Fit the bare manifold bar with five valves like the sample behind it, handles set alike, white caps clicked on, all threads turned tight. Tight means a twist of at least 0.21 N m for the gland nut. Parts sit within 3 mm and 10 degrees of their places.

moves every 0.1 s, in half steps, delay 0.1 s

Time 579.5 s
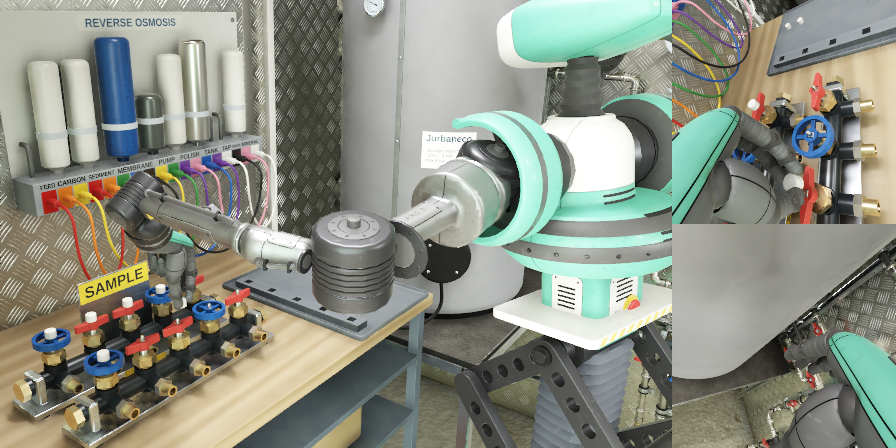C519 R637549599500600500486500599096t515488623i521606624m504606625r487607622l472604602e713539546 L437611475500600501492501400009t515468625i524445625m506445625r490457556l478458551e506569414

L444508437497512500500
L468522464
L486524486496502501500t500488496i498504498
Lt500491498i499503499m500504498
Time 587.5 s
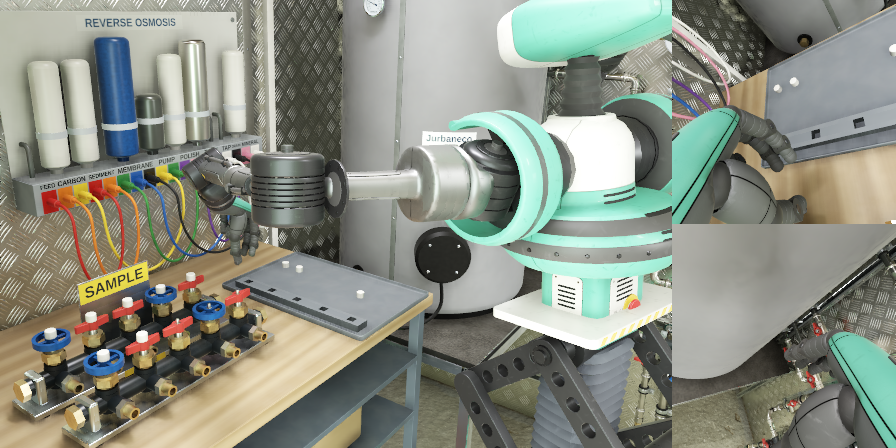C519 R637549599500600500486500599096t515488623i521606624m504606625r487607622l472604602e713538546 L457616540500600500472500404030t515476625i524431625m506431625r490459566l478461560e486555443

L549532623500506500500e479492607
L549532623501506501500e488494610
L549532623501506501500
L549534623501506501500
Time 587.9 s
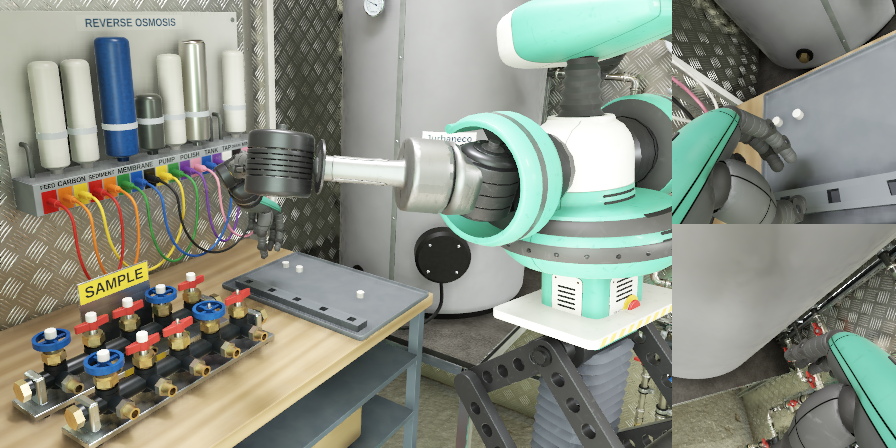C519 R637549599500600500486500599096t515488623i521606624m504606625r487607622l472604602e713539546 L467623565500600499467499406030t515476625i524431625m506431625r490459566l478461560e481553464

L549536621501506501500
L543534612503506503500e520524612
L537532598501506501500e528524599
L525534565e524524567
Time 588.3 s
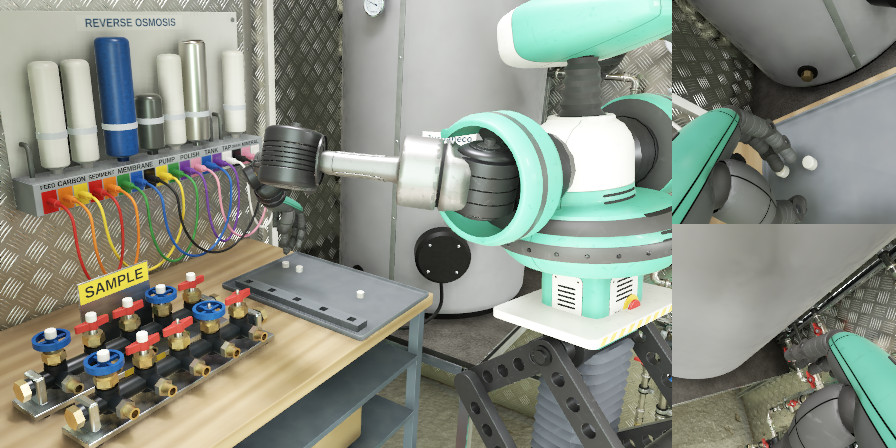C519 R637549599500600500486500599096t515488623i521606624m504606625r487607622l472604602e713539546 L477630589500600499463499407030t515476625i524431625m506431625r490459566l478461560e483556488

L511534534e515524535
L499524510e507512510
hold
hold
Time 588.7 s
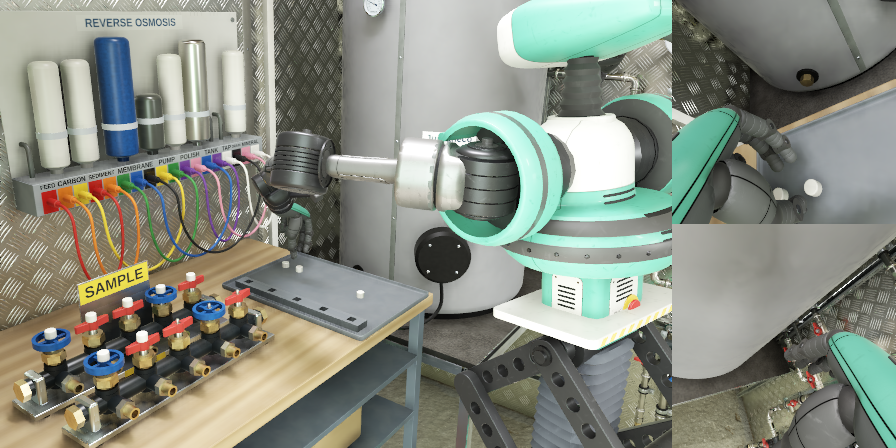C519 R637549599500600500486500599096t515488623i521606624m504606625r487607622l472604602e713539546 L479636596500600499462499408030t515476625i524430625m506431625r490459566l478461560e487560498

hold
L504514499
L507530496
L507540496
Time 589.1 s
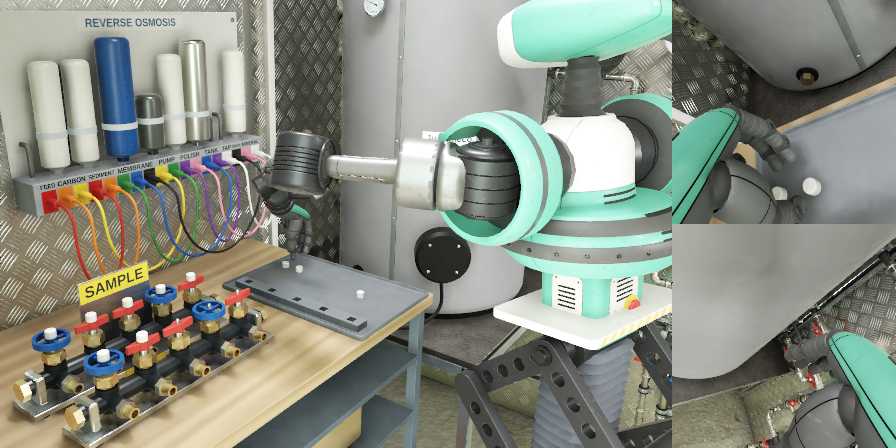C519 R638549599500600500486500599096t515488623i521606624m504606625r487607622l472604602e713539546 L480638595500600499462500408030t515476625i524430625m506431625r490459566l478461560e487560498

L501536499
L500530500
L499526499501500501500
L500516500
